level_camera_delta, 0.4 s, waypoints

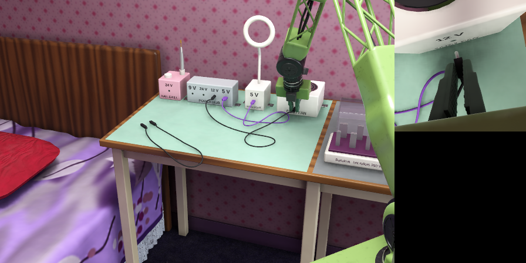R 327 701 1582, 16 91 39, 93 0 -38, 10. Camera 737, -1 44 90, 100 3 0

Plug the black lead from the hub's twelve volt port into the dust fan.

R506501516500500500490
